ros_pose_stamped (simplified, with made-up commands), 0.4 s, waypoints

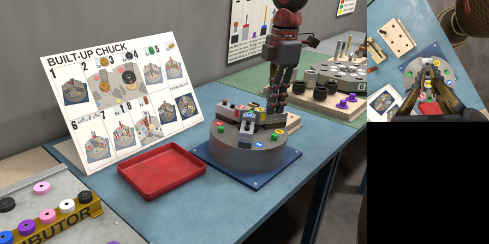R 434 166 151, 0 0 -100, -95 31 0, 13. Camera -93 780 507, 75 -47 -47, -53 -85 1
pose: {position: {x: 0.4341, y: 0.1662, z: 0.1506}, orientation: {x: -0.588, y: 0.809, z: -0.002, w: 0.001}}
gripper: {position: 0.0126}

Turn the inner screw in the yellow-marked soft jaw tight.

pose: {position: {x: 0.4385, y: 0.1661, z: 0.1509}, orientation: {x: -0.806, y: 0.591, z: -0.002, w: 0.000}}
gripper: {position: 0.0171}
